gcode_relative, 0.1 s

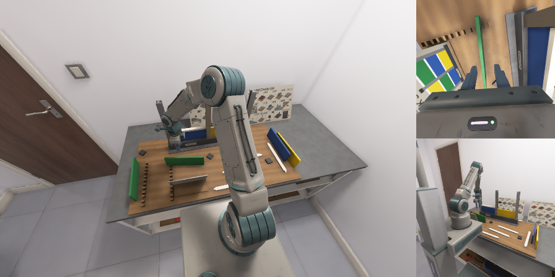R 523 205 204, 0 0 -100, 99 -17 0, 36. Base. Head -11 49. Camera 0 135 854, 64 -13 -76, -20 -98 0

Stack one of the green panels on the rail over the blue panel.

G91 G1 X-2.5 Y0.4 Z-5.0
